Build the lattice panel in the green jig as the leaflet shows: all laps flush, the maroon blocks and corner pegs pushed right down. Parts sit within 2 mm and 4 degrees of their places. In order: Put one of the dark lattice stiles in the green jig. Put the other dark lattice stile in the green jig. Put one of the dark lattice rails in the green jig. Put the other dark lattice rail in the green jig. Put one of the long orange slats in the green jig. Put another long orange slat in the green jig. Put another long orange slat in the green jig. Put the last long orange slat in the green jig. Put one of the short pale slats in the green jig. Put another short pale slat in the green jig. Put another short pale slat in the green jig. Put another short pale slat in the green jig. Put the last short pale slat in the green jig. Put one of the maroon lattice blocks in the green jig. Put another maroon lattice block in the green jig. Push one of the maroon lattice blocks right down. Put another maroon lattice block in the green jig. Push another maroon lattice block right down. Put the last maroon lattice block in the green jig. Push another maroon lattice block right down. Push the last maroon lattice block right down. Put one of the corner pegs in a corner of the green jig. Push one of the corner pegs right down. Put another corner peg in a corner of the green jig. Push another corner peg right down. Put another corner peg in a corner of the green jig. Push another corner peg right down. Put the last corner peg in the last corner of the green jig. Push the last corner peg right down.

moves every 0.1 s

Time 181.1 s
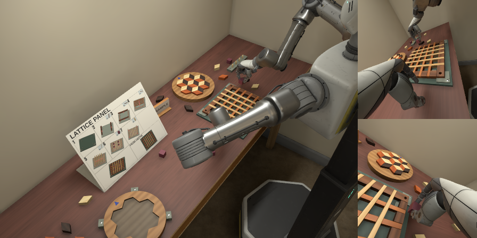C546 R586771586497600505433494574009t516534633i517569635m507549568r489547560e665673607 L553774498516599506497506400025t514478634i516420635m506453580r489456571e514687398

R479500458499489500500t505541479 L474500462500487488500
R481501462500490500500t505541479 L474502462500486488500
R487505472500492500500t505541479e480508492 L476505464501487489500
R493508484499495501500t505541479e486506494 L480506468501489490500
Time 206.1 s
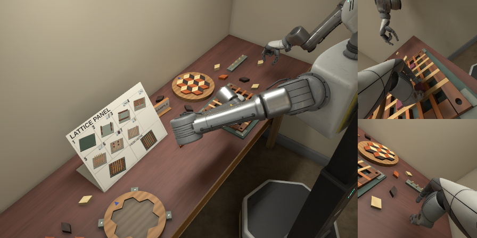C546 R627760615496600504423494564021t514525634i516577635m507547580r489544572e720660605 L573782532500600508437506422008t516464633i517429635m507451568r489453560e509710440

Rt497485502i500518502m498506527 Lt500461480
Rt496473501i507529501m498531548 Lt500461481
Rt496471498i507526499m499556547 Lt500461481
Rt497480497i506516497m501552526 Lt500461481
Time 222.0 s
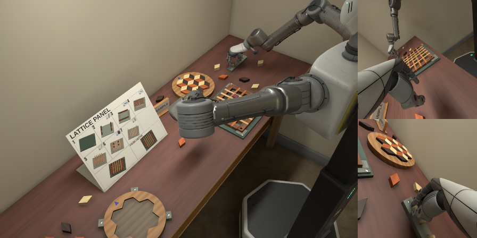C546 R582783641496600509401495515002t517540635i526559636m507558636r489543571e675683609 L524760486503600504437505422021t514475634i517423636m507453580r489457571e515655400

Rt500505498i499498498m500499498r500500499
Rt501508497i499497498m499498498r500500497
Rt501508497
Rt500507498i499495499m500496499r500500497
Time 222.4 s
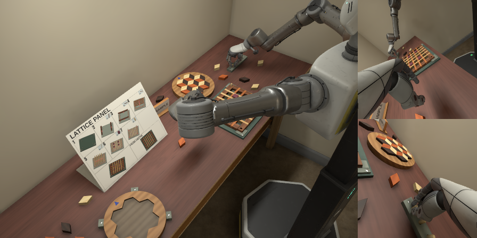C546 R583783641496600509401495515000t517542634i526559636m506557635r489543568e675683609 L524760486503600504438505422021t514475634i517423636m507453580r489457571e515655400

R501494500t500506498i499494498r500500497
R501488500t500506499i499493498r500500497
R501482499t500506498m500498499r500500497
R502478498499499500500t500507498i499495498r500501497
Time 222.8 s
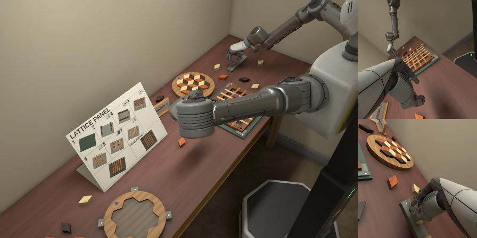C546 R582779641496599509401494515000t517541634i526558636m507556635r489543565e676678609 L524760486503600504437505422021t514475634i517423636m507453580r489457571e515655400

R504477493499498500500t500507498
R507479486500496500500t500507498
R513485474500493500500t500507498r500502499
R517492462500490500500t500507498
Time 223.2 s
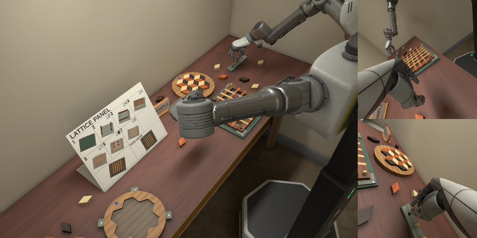C546 R585771634495600509401494508000t517541634i526558636m507556635r489545563e681670610 L524760486503600504437505422021t514475634i517423636m507453580r489457571e515655400

R520497454500487500500t500507498
R522499450499485500500t500507498
R523500448499485499500t500507498i498494498
R523501448499486499500t500506498m500499500
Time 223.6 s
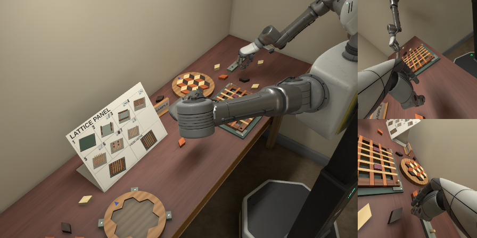C546 R594770613494599508401495488000t517542634i526559636m507556635r489546562e691667610 L524760486503600504438505422021t514475634i517423636m507453580r489457571e515655400

R523500447499486500500t500506498
R523500447498485500500t500506498
R523500448498485499500t500507498
R523501448499485499500t500507498
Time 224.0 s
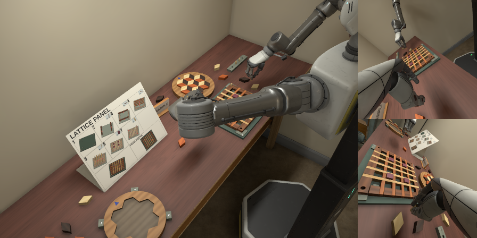C546 R603770591492600506406495467000t517542634i526559636m507556635r489546562e697667610 L524760486503600504438505422021t514475634i517423636m507453580r489457571e515655400

R522500447499485500500t499507498
R522500448499485500500t499506498
R522502452499486499500t499506498
R519504457499488499500t499506498e490501501
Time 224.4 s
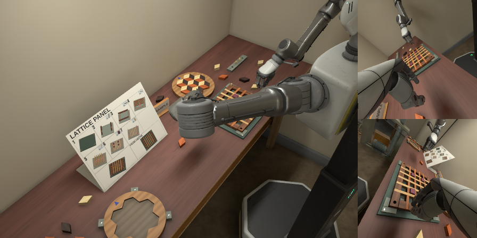C546 R613770569491600504415495448000t517542634i526559636m507556635r489546562e698667610 L524760486503600504438505422021t514475634i517423636m507453580r489457571e515655400

R514508469499491499500t499507498
R509511481499494500500t499507498
R505511491t499507498
R502509497t499507498
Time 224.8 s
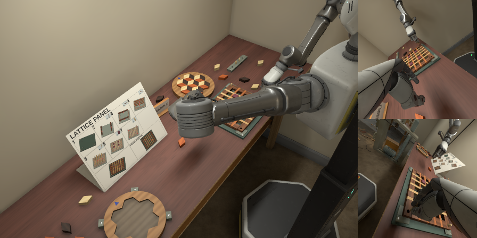C546 R616774559491600503420495440000t517542634i526559636m507556635r489546562e696671610 L524760486503600504438505422021t514475634i517423636m507453580r489457571e515655400

R501505499t499507498
Rt499507498
Rt499506498
Rt499506498
Rt499507498
R503500500t499507498
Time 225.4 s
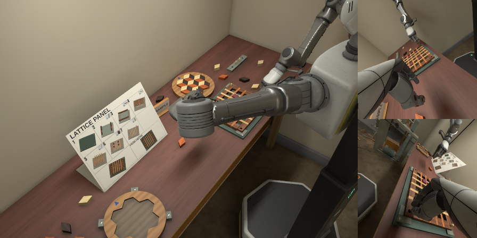C546 R616776559491600503420495440000t517542634i526559636m507556635r489546562e696672611 L524760486503600504437505422021t514475634i517423636m507453580r489457571e515655400

R504501501t499507498
R503502500t499506498
R500503500t499506498
R499503500t499507498
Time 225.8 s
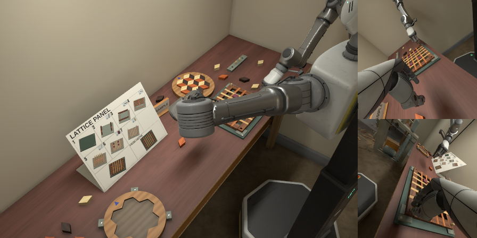C546 R617777559491600503420495440000t517542634i526559636m507556635r489546562e697673611 L524760486503600504438505422021t514475634i517423636m507453580r489457571e515655400

R499503500t499507498
R500502499t499507498
R502502499t499506498
Rt499506498
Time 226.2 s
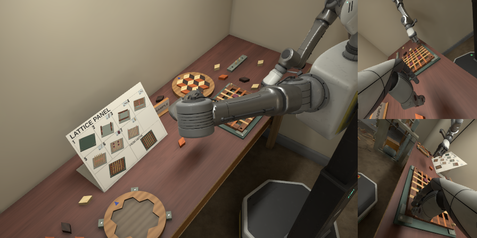C546 R616778559491600503420495440000t517542634i526559636m507556635r489546562e696674611 L524760486503600504437505422021t514475634i517423636m507453580r489457571e515655400

Rt499507498
Rt499507498
R501499500t499507498
Rt499507498
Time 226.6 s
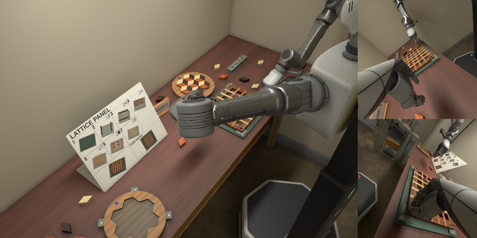C546 R617778559491600503420495440000t517542634i526559636m507556635r489546562e696675611 L524760486503600504438505422021t514475634i517423636m507453580r489457571e515655400

R501502500t498506498
R501505500t498506498
R501505500t498507498
R501504500t498507498
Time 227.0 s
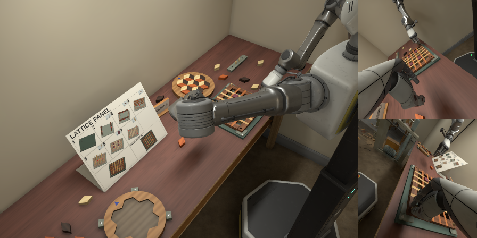C546 R616780559491600503420495440000t517542634i526559636m507556635r489546562e696676611 L524760486503600504438505422021t514475634i517423636m507453580r489457571e515655400

Rt498507498
Rt498507498
Rt498507498
Rt498507498
Rt499505498i499496498
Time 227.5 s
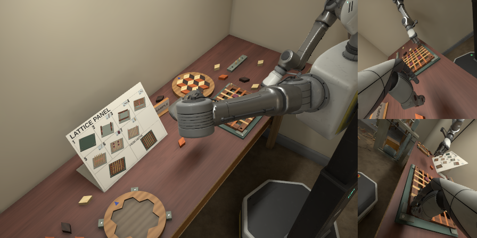C546 R616780559491600503420495440000t517542634i526559636m507556635r489546562e696677610 L524760486503600504437505422021t514475634i517423636m507453580r489457571e515655400

Rt500502500i500499500m500499500
Rt500499500i500501500m500501500
hold
Rt500499500i500501500m500501500
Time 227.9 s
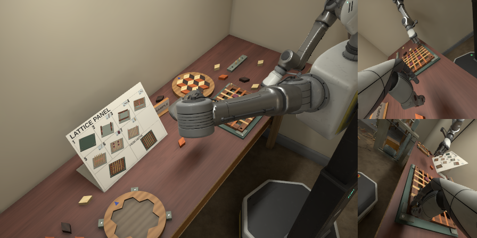C546 R616780559491600503420495440002t517540635i526560636m507557635r489546562e696677610 L524760486503600504437505422021t514475634i517423636m507453580r489457571e515655400

Rt500499500m500502500
R501499499t500497500i500503500m500504500
R501498499t499494500i500507499m500510500r500499503
R501497500t499491499i499509499m500513499r500499505
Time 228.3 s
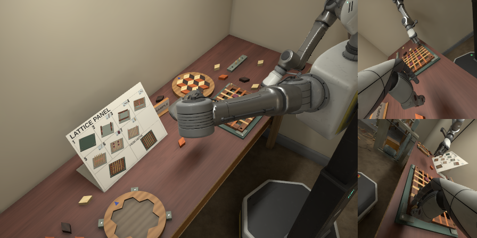C546 R616780559491600503420495440012t516536635i526565635m507564635r489545564e696677610 L524760486503600504437505422021t514475634i517423636m507453580r489457571e515655400

R501491500t499491500i499509500m500511500r500498507
R500485498t499495500i499505500m500505500
R493488493i500502500r500499504
R486497488
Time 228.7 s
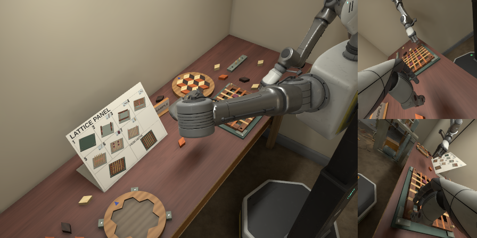C546 R614776557491600503420495440026t515530634i525572635m507572635r489544570e694673611 L524760486503600504438505422021t514475634i517423636m507453580r489457571e515655400

R489504490
R497508496
R501506500
R502504502
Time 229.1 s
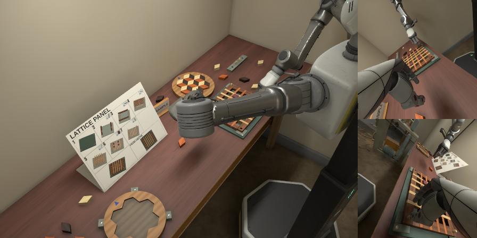C546 R612777555492600503420495440025t515530634i526572635m507571635r489544571e690675611 L524760486503600504437505422021t514475634i517423636m507453580r489457571e515655400

R500499507500501500500
R497494514
R494490526500502501500
R492492537500503501500
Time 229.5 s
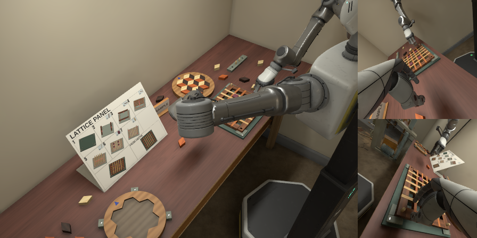C546 R610775564491600503419495442026t515530634i526572635m507571635r489544571e691672611 L524760486503600504437505422021t514475634i517423636m507453580r489457571e515655400

R491495546500504500500
R489498550500504500500
R488499551500504500500
R488500552500504500500
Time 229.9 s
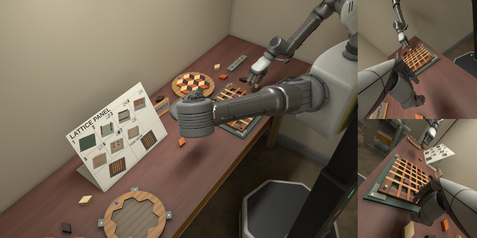C546 R604774586492600503416495447026t515530634i526572635m507571635r489544571e693669611 L524760486503600504438505422021t514475634i517423636m507453580r489457571e515655400

R489500551501505500500
R489499551501505500500
R488499550501504501500
R488499551501504501500
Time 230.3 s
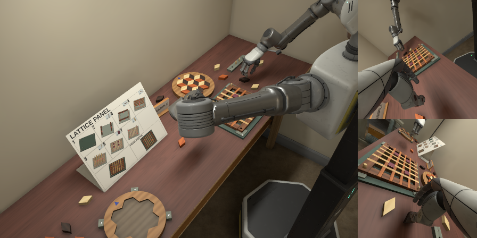C546 R599775609492600504412495452026t515530634i526572635m507571635r489544571e690670611 L524760486503600504438505422021t514475634i517423636m507453580r489457571e515655400

R489500551501505500500e486513500
R488499551501505500500e482515500
R488499552501504500500e478516498
R488500550501504500500e475517496
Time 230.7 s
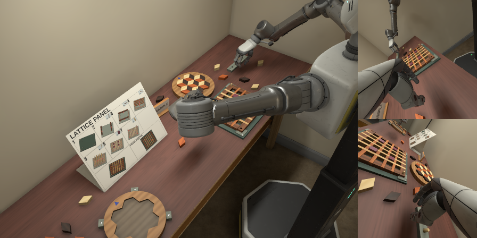C546 R593775632493600504409495458026t515530634i526572635m507571635r489544571e683676610 L524760486503600504438505422021t514475634i517423636m507453580r489457571e515654400

R489502547501504500500e472522495
R491504542501504501500e472526494
R494508529501503501500
R496510517501502500500
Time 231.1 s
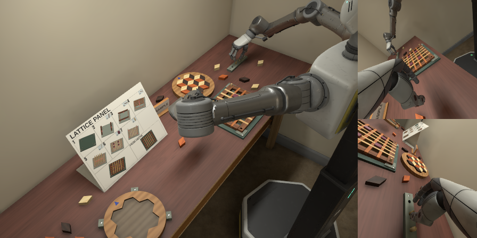C546 R589777648492600504408494462026t515530634i526572635m507571635r489544571e672685608 L524760486503600504437505422021t514475634i517423636m507453580r489457571e515654400

R499507508
hold
hold
hold
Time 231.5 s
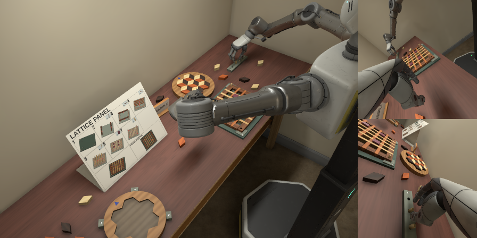C546 R589779649493600505407495463026t515530634i526572635m507571635r489544571e670688607 L524760486503600504437505422021t514475634i517423636m507453580r489457571e515654400

R502502499t500503500i500499500m500499500
R502506499t501506500i500495500m500495500
R502509498
R502509498501500500500t501505500i500495500m500495500
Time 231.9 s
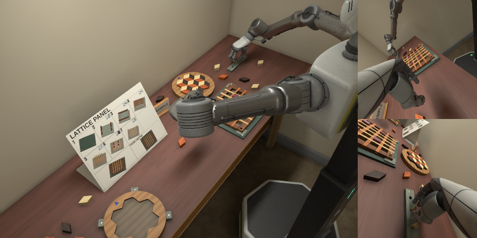C546 R589782649493600505407495463016t516535634i526567635m507567635r489544571e669691607 L524760486503600504438505422021t514475634i517423636m507453580r489457571e515655400

R501507499t501505500i500495500m500495500
R501504499i500495500m500495500
Rt501505500i500495500m500495500
Rt501504500i500495500m500495500
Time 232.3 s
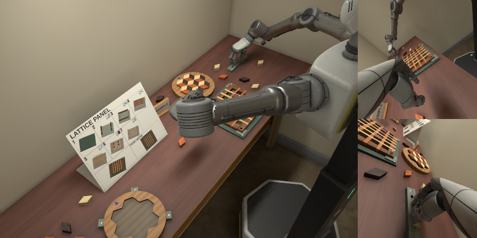C546 R589784649493600506407495463005t517540635i526561636m507561635r489544571e669692606 L524760486503600504437505422021t514475634i517423636m507453580r489457571e515655400

Rt501505500i500495500m500495500
Rt500500499i500494500m500495500
Rt500504498i499498499m500499499
Rt501509497i499498498m499498498r500500497
